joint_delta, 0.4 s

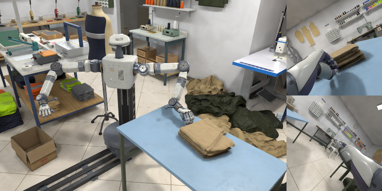R joints 88 74 -119 80 23 36 58, 602 -407 744, 48 39 -79, 61 50 61, 30, tips 56 104 75, 27 144 97, 4 154 102, -17 142 101, -40 124 84. L joints 36 101 -82 112 -28 -62 146, 440 642 756, 59 40 -70, -45 -56 -70, 0, tips 15 -37 125, 21 -48 123, 4 -52 123, -13 -55 122, -32 -53 107. Torso joints 507. Base. Camera 1896 626 1725, -87 -19 -46, -22 98 0

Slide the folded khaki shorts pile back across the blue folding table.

R500500500500500500500501t501500500i500500500m500500500r500503496l500500501 L494488492493490490510501t500499500i500501499m500500500r500500500l497502499 B500500500
